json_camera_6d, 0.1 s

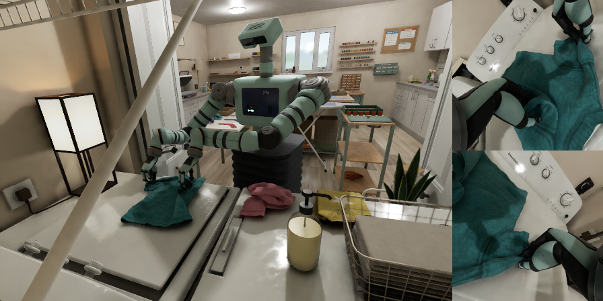R -321 137 953, 6 93 36, -53 34 -78, 0, tips 10 30 105, 18 38 104, 5 42 105. L -158 138 906, 6 93 35, 48 -33 81, 27, tips 13 -19 104, 17 -60 105, 3 -59 105. Base. Camera 470, -6 -93 -35
{"right": {"position": [-0.321, 0.137, 0.953], "rotation": [0.844, 0.141, -0.518, -0.533, 0.336, -0.777], "gripper": 0.000, "thumb": [0.010, 0.030, 0.105], "index": [0.018, 0.038, 0.104], "middle": [0.005, 0.042, 0.105]}, "left": {"position": [-0.158, 0.138, 0.906], "rotation": [-0.878, -0.122, 0.464, 0.476, -0.335, 0.813], "gripper": 0.027, "thumb": [0.013, -0.019, 0.104], "index": [0.017, -0.060, 0.105], "middle": [0.003, -0.059, 0.105]}, "base": [0.000, 0.000, 0.000]}

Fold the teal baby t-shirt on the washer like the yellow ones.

{"right": {"position": [-0.321, 0.139, 0.954], "rotation": [0.844, 0.140, -0.518, -0.533, 0.337, -0.776], "gripper": 0.000, "thumb": [0.015, 0.058, 0.094], "index": [0.015, 0.025, 0.098], "middle": [0.005, 0.034, 0.101]}, "left": {"position": [-0.158, 0.138, 0.906], "rotation": [-0.878, -0.122, 0.464, 0.476, -0.335, 0.813], "gripper": 0.020, "thumb": [0.013, -0.022, 0.104], "index": [0.017, -0.056, 0.105], "middle": [0.003, -0.054, 0.105]}, "base": [0.000, 0.000, 0.000]}
